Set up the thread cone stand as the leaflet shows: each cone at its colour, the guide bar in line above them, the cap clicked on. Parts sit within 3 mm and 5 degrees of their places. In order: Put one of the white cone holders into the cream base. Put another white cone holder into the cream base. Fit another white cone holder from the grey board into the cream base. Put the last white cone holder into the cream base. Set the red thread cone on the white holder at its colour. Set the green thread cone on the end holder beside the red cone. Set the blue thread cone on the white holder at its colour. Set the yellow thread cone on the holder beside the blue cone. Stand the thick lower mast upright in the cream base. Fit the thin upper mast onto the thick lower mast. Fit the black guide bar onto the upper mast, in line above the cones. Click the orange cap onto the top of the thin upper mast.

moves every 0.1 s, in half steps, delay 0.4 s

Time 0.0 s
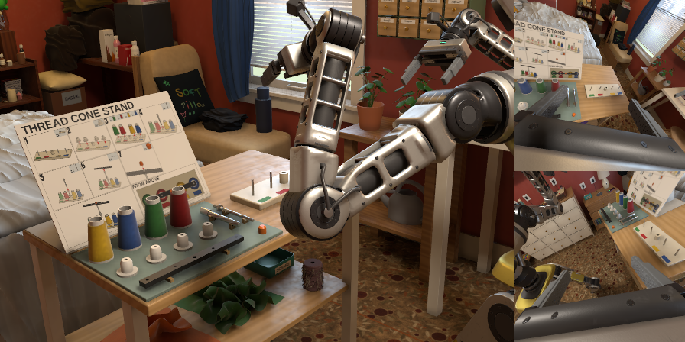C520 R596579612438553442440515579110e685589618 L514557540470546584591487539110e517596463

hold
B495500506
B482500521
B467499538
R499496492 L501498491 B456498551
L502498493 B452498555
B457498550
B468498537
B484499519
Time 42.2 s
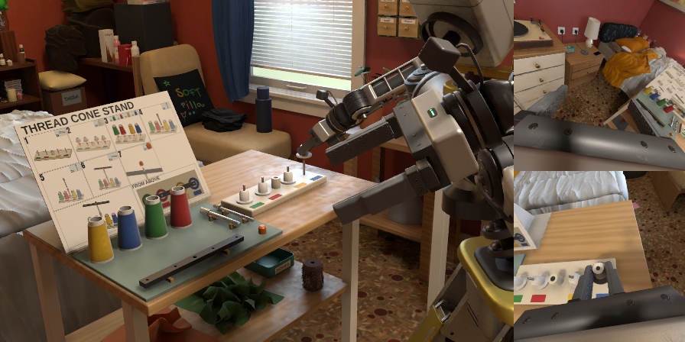C520 R525630642439567542557500582023e620558607 L516557394412546510504487599110e587596363

R500524500
R500532500
R500538500e497536503
R500538500e501542502
R500530500e502534499 Le501500502
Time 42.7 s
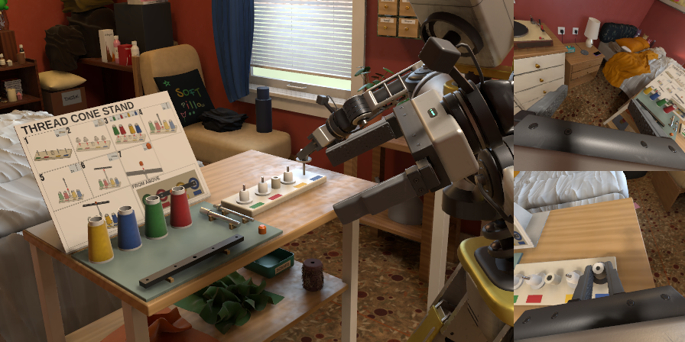C520 R525635642439567542557500582023e620562608 L516557394412546510504487599110e587596363

R500520500e504520499
R499510498e502510499
Re500502500
hold
R500500500
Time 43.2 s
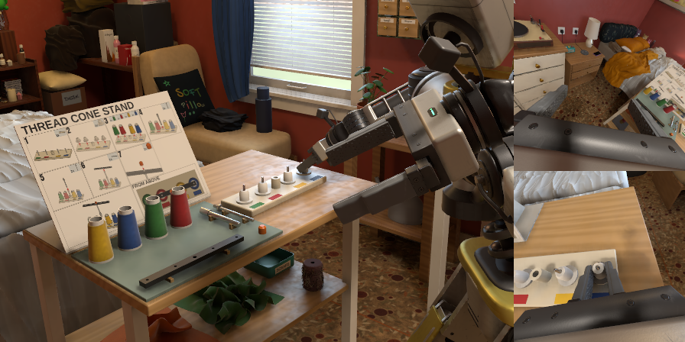C520 R524643642439567542557500582023e620570609 L516557394412546510504487599110e587596363

R500500500500500500515
hold
hold
hold
hold
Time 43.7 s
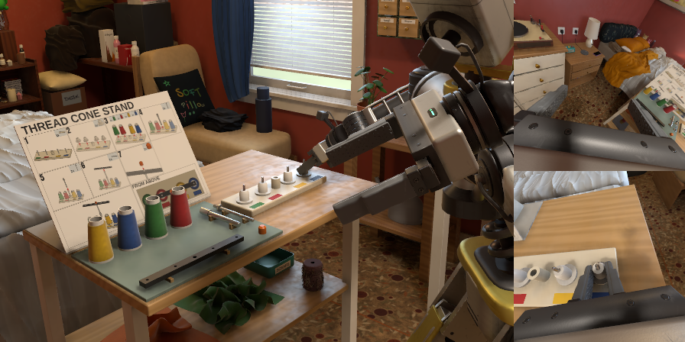C520 R524644642439567542557500582023e620572609 L516557394412546510504487599110e587596363

hold
hold
hold
R503500501
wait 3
R513486490500498500500
R521470477500494500524e531482481
R505458457499490498500e524476484 Le500500500
R478454440499486498500e503476497
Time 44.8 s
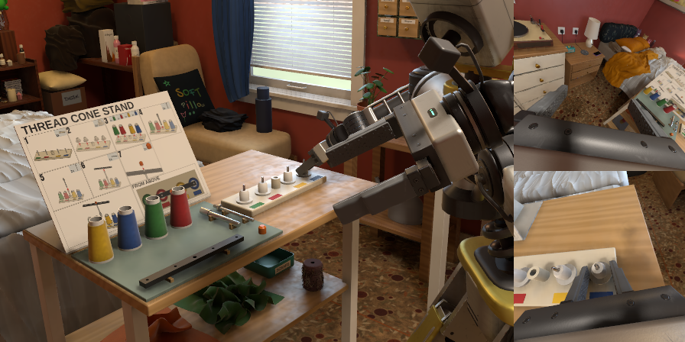C520 R525644642439567542557500582038e620571608 L516557394412546510504487599110e587596363

R448464434499484498500e475488514
R429474436499484498500e455498528
R419478437499484498500
R417476438500484500500
R419478437500484500500
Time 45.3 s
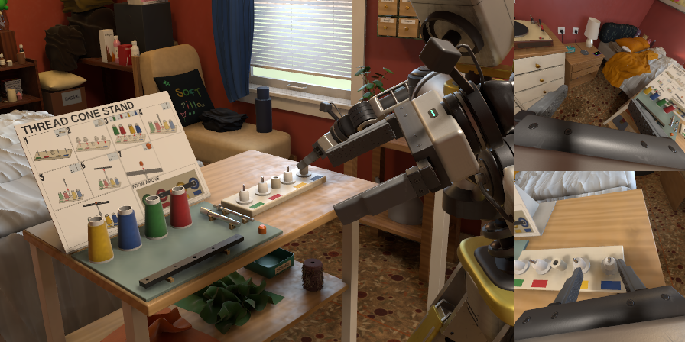C520 R525636633436567538551500586062e624567606 L516558394412546510504487599110e587596363

R421478437499484498500
R421478437499486498500
R421478437500486500500
R419478437500484500500
R419478437499484498500
